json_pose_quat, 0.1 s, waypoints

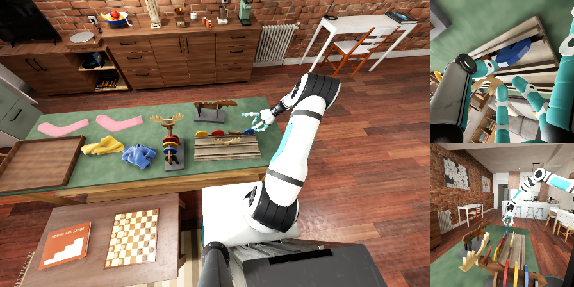R 610 -156 117, 2 57 -82, -100 5 1, 31, tips 0 -23 147, 113 -37 129, 14 19 147, -13 19 147, -112 -37 129. Camera 41 177 896, 51 -6 -86, -11 -99 0
{"arm": {"position": [0.610, -0.156, 0.117], "rotation": [0.216, -0.656, 0.692, 0.210], "gripper": 0.031, "thumb": [0.000, -0.023, 0.147], "index": [0.113, -0.037, 0.129], "middle": [0.014, 0.019, 0.147], "ring": [-0.013, 0.019, 0.147], "little": [-0.112, -0.037, 0.129]}}

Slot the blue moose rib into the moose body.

{"arm": {"position": [0.611, -0.158, 0.080], "gripper": 0.015, "thumb": [0.000, -0.015, 0.147], "index": [0.114, -0.037, 0.128], "middle": [0.009, 0.012, 0.147], "ring": [-0.009, 0.011, 0.147], "little": [-0.112, -0.037, 0.130]}}
